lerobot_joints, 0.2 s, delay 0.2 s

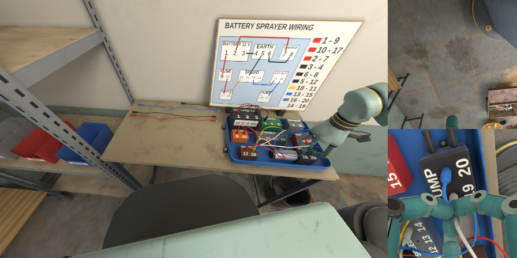R joints 87 99 -88 121 -124 108 48, 284 -503 85, 0 0 -100, -50 87 0, 2, tips 0 -7 131, 9 4 133, -9 4 133. L joints 166 79 -116 129 -121 165 -107, 219 385 325, 0 0 -100, 0 -100 0, 142, tips 0 82 147, 71 -41 147, -71 -41 147. Torso joints 350. Base. Head -10 50. Camera 97 -11 530, 63 -11 -77, -17 -99 0
{"right_j1.pos": 87.1, "right_j2.pos": 98.8, "right_j3.pos": -88.2, "right_j4.pos": 121.1, "right_j5.pos": -124.3, "right_j6.pos": 107.5, "right_j7.pos": 47.9, "right_grip.pos": 1, "right_thumb_x.pos": 0.0, "right_thumb_y.pos": -6.6, "right_thumb_z.pos": 131.4, "right_index_x.pos": 8.9, "right_index_y.pos": 4.2, "right_index_z.pos": 132.6, "right_middle_x.pos": -9.1, "right_middle_y.pos": 3.7, "right_middle_z.pos": 132.8, "left_j1.pos": 166.2, "left_j2.pos": 79.3, "left_j3.pos": -116.0, "left_j4.pos": 128.8, "left_j5.pos": -121.2, "left_j6.pos": 165.1, "left_j7.pos": -107.4, "left_grip.pos": 100, "left_thumb_x.pos": 0.0, "left_thumb_y.pos": 82.0, "left_thumb_z.pos": 146.6, "left_index_x.pos": 71.1, "left_index_y.pos": -41.0, "left_index_z.pos": 146.5, "left_middle_x.pos": -71.1, "left_middle_y.pos": -41.0, "left_middle_z.pos": 146.5, "t1.pos": 350.0, "forward.pos": 0.0, "left.pos": 0.0, "turn_left.pos": 0.0, "pan.pos": -9.9, "tilt.pos": 50.1}

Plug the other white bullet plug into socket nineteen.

{"right_j1.pos": 86.3, "right_j2.pos": 98.8, "right_j3.pos": -89.9, "right_j4.pos": 120.3, "right_j5.pos": -124.2, "right_j6.pos": 104.7, "right_j7.pos": 48.7, "right_grip.pos": 1, "right_thumb_x.pos": 0.0, "right_thumb_y.pos": 4.3, "right_thumb_z.pos": 123.3, "right_index_x.pos": -10.1, "right_index_y.pos": -5.8, "right_index_z.pos": 116.6, "right_middle_x.pos": 9.9, "right_middle_y.pos": -5.4, "right_middle_z.pos": 117.0, "left_j1.pos": 165.8, "left_j2.pos": 79.1, "left_j3.pos": -115.5, "left_j4.pos": 128.8, "left_j5.pos": -120.8, "left_j6.pos": 164.7, "left_j7.pos": -106.9, "left_grip.pos": 100, "left_thumb_x.pos": 0.0, "left_thumb_y.pos": 82.0, "left_thumb_z.pos": 146.6, "left_index_x.pos": 71.1, "left_index_y.pos": -41.1, "left_index_z.pos": 146.5, "left_middle_x.pos": -71.1, "left_middle_y.pos": -41.1, "left_middle_z.pos": 146.5, "t1.pos": 349.8, "forward.pos": 0.1, "left.pos": -0.2, "turn_left.pos": 0.0, "pan.pos": -9.9, "tilt.pos": 50.1}
